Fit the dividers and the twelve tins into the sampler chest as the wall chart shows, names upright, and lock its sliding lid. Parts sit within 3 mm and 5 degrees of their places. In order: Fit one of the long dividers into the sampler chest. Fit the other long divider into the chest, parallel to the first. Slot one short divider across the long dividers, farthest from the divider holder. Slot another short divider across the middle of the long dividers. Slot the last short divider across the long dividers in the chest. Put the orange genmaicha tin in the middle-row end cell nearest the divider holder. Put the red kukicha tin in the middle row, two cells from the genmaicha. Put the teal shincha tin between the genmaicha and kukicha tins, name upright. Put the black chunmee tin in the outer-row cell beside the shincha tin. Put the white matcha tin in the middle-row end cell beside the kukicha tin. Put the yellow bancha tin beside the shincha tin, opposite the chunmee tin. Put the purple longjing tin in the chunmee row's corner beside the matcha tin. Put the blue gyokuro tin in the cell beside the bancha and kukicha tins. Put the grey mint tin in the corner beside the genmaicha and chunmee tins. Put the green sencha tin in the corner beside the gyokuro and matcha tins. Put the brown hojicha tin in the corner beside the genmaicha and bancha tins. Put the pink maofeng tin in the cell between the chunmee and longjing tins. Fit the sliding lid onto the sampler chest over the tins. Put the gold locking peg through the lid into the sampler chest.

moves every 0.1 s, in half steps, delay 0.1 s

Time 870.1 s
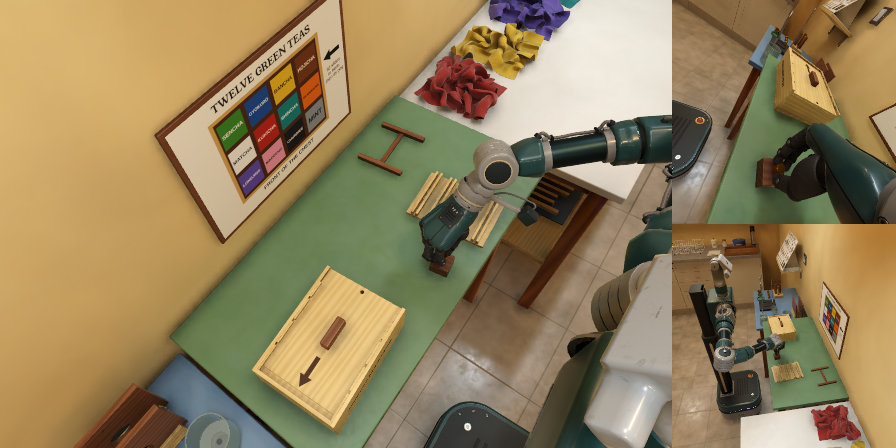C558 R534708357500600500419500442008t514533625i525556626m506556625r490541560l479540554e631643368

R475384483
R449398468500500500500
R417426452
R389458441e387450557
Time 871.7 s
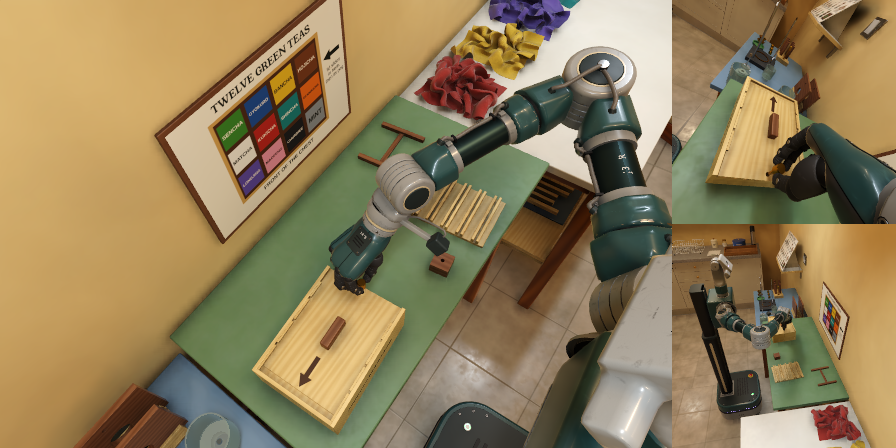C558 R492691335500600500419500442008t514533625i525556626m506556625r490542559l479540554e584629383

hold
Rt502507498
Rr499500501
Rl500500501
Rr500500501
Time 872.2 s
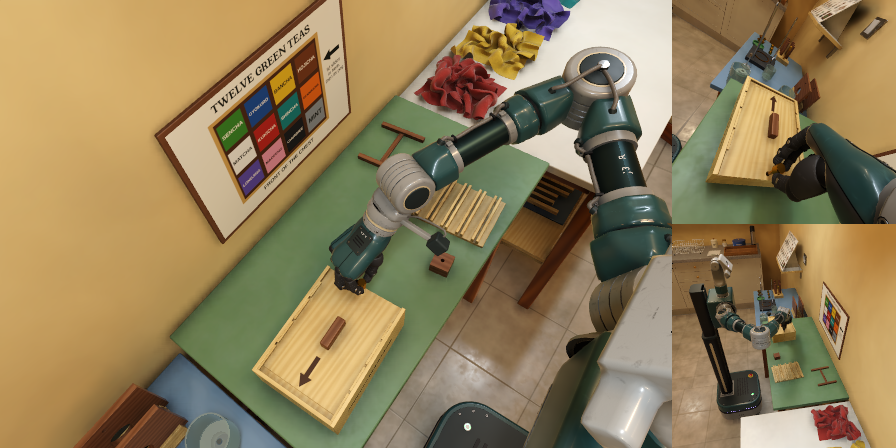C558 R492691335500600500419500442008t515533625i525557626m506555625r490541560l479540554e584629383

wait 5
R500500497499500499500
R500502497
R499502499497500497500
Re496498499
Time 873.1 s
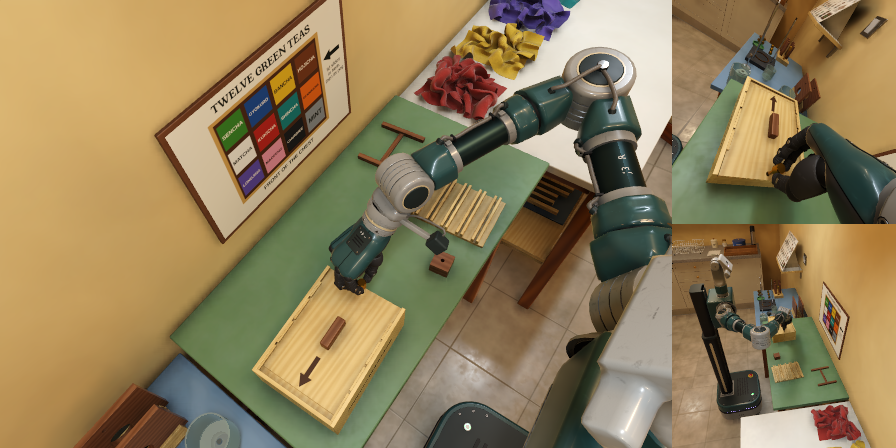C558 R492691335501600500419500442008t515533625i525557626m506555625r490541560l478540555e584629384

R499500499499500499500
hold
hold
hold
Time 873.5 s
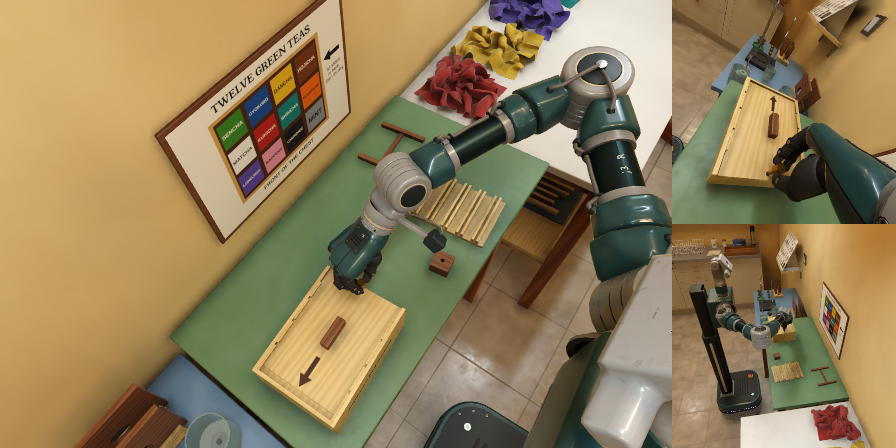C558 R492692336502600498419501442008t515533625i525557626m506555625r490541560l478540555e583629384

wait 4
R503500497
R503502497
R503506497
R500510497
R500510497
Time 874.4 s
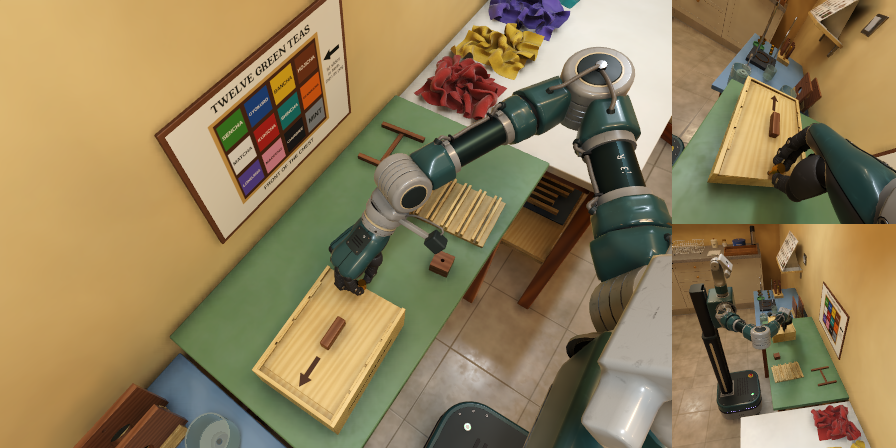C558 R492692336502600498419501442008t515533625i525557626m506555625r490541560l478540555e584629384

R500510497
R500510497
R500510497
R500510497
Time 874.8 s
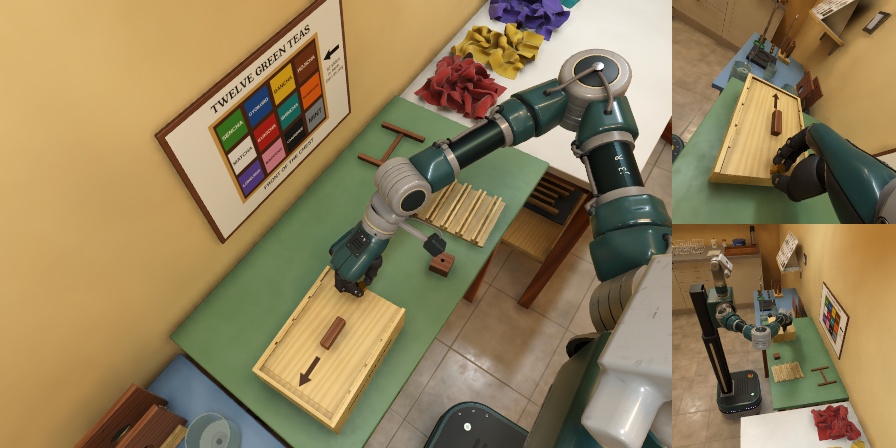C558 R492695336502600498419501442008t515533625i525557626m506555625r490541560l478540555e583630384

R500510497
R500510497
R501510499
R503510497
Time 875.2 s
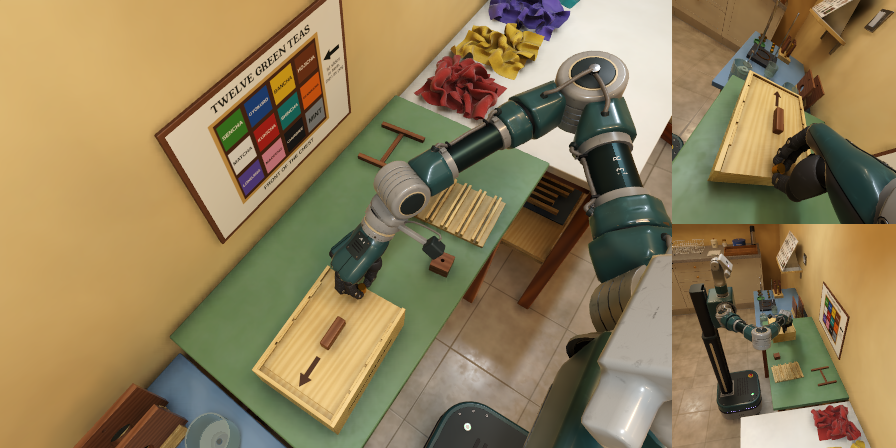C558 R492697336502600498419501442008t515533625i525557626m506555625r490541560l478540555e583631384

R501508496
hold
R500500497
hold
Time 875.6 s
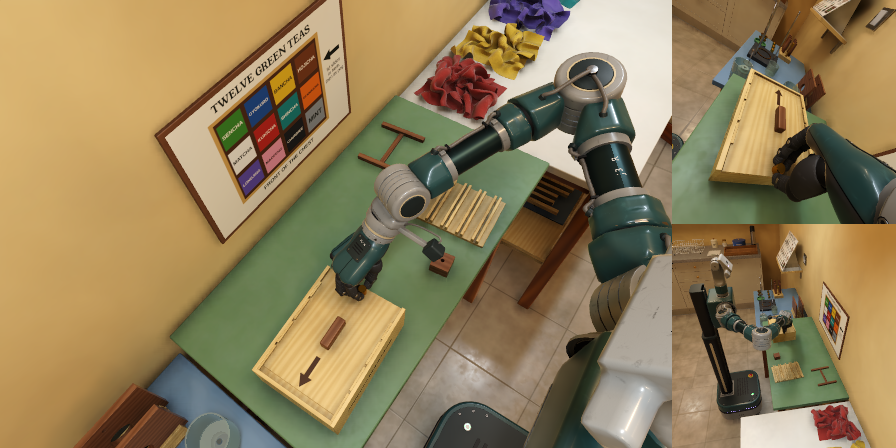C558 R492698335502600498419501442008t515533625i525557626m506555625r490541560l478540555e583632384

hold
Rt501503499i499497499m500499500
R500496497t500501500i500499500m500499500
Rt500499500i500501500m500501500
Rt500499500i500502500m500502500
Rt500498500i500502500m500503500
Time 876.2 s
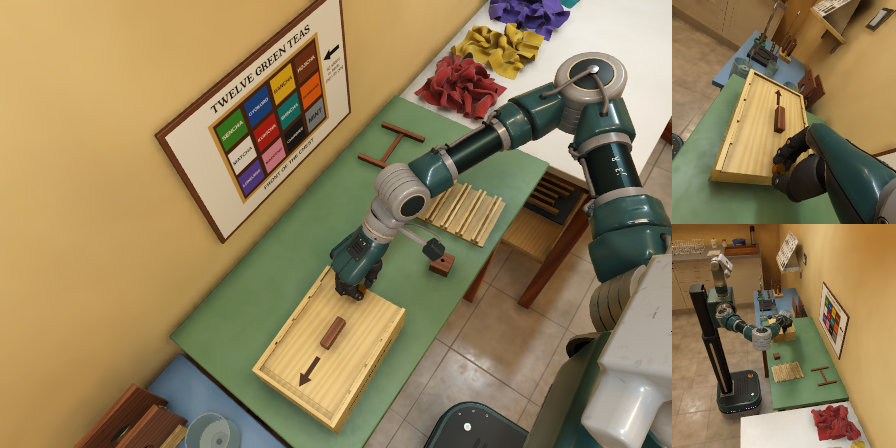C558 R492698336502600498419501442010t515531625i525557627m506556625r490541560l478540555e583632384

Rt500497500i500503500m500503500
Rt500493500i499510499m500510500r500500502l500500502
Ri499510499m500510500r500499503
Rt500497500r500498503
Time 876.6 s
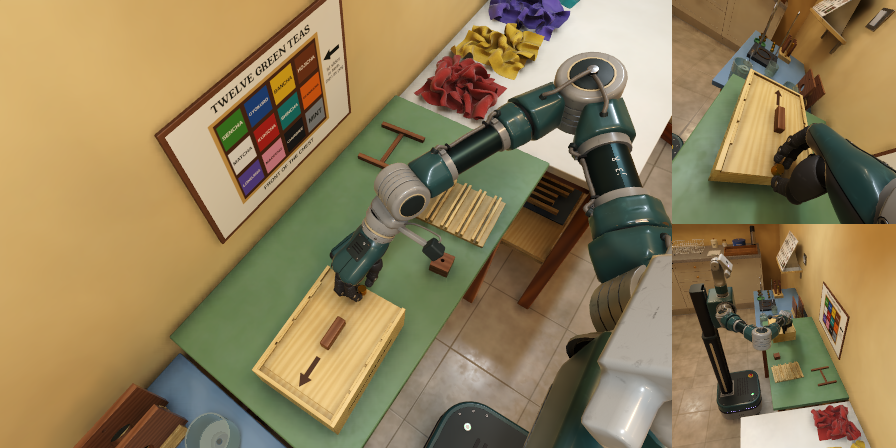C558 R492698336502600498419501442019t515528625i525562626m506561625r490541561l478540555e583632384

Ri500502500r500499503l500500502
R501496499
R501492499r500500502
R501476496r500500501
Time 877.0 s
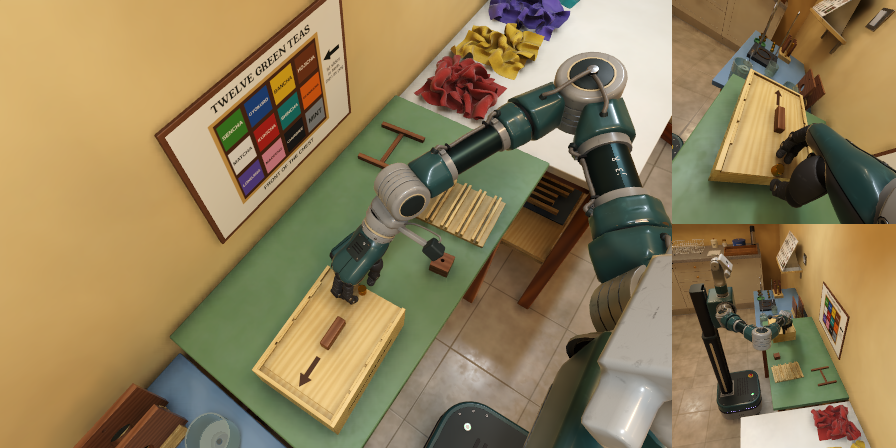C558 R492698336502600498419501442029t514524625i524569626m506568625r490540565l478540558e583632384

R501458496t501501500i500499500l501499502e505480497
R501442496t501496500i500505500m500505500
R504436496t500490500i500511500m500511500l500499501
R509434492t500485500i500515500m500515500
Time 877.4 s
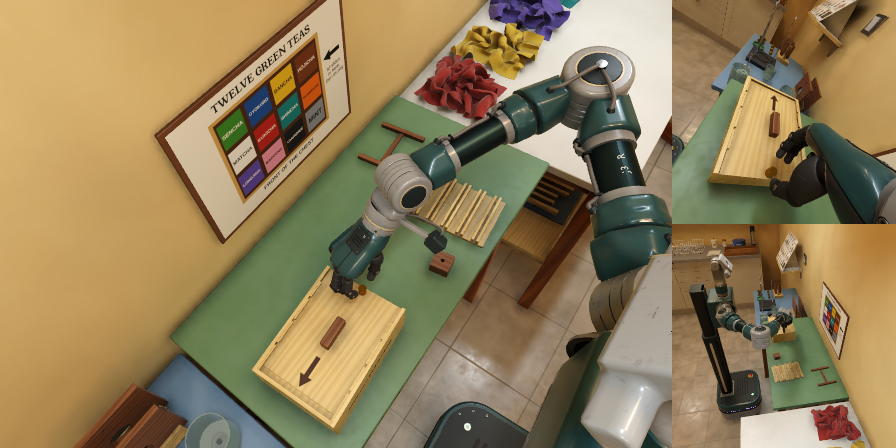C558 R492691336502600498419500442030t515524625i524570626m506570625r490540566l479539560e584628383

R513434488501500501500t500484500i500515500m500516500
R516434485
R517438483503500503500l501500500
R515452486e515482495
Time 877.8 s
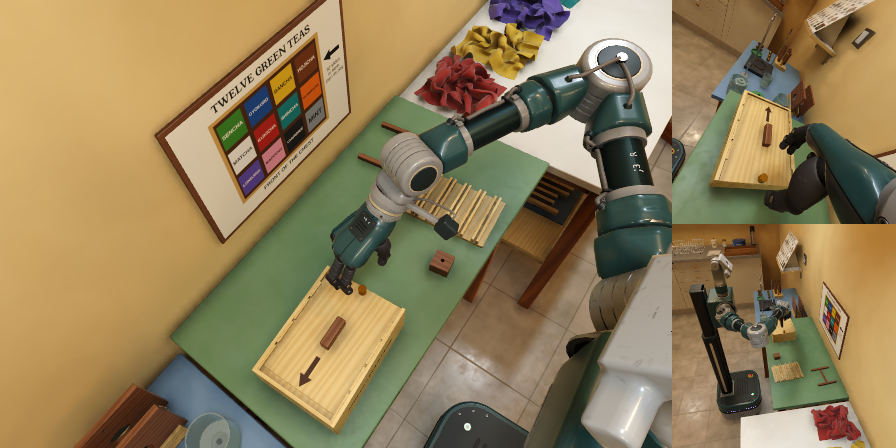C558 R495677334501600499419500442066t515506625i524588626m506588626r490540566l478539560e587625383

R509472492
R504488496
hold
R500498497
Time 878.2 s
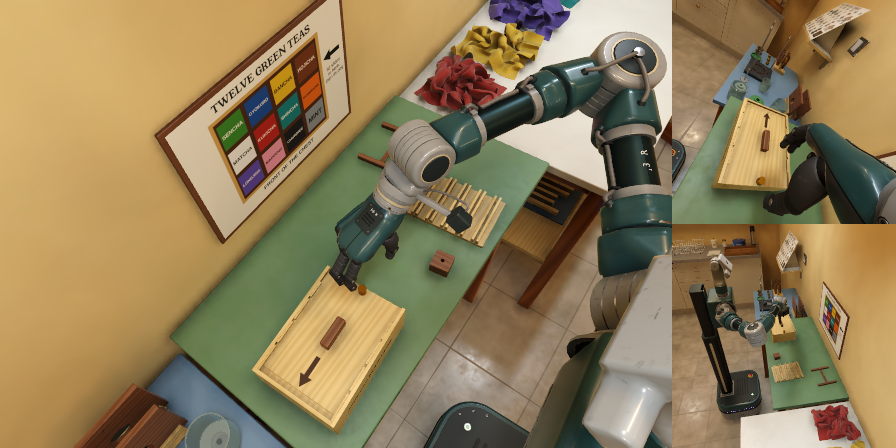C558 R497671333500600500419500442070t515504625i524589626m506590625r490540566l479539560e589622382

hold
hold
hold
hold
